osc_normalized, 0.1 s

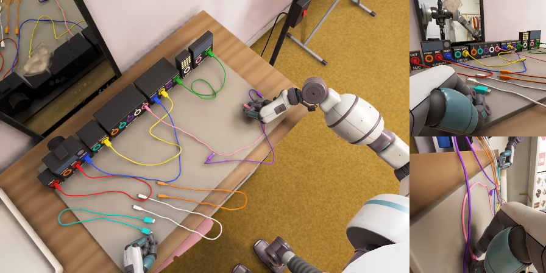R 583 -376 29, 76 10 -64, -11 99 3, 0, tips 21 44 154, 23 74 157, 8 54 93. L 484 238 -6, 14 -55 -82, -94 18 -29, 0, tips 46 -81 125, 29 -56 79, 8 -50 80. Base. Camera 374 84 1095, 22 -22 -95, -70 -71 0

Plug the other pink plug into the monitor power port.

[0.001, -0.002, 0.018, 0.000, 0.000, 0.000, 0.99, 0.007, 0.055, -0.019, 0.010, -0.052, -0.021, 0.002, 0.002, -0.018, 0.000, 0.000, 0.000, 0.000, 0.000, 0.000, 1.00, 0.000, 0.000, 0.000, 0.000, 0.000, 0.000, 0.000, 0.000, 0.000, 0.000, 0.000, 0.000]
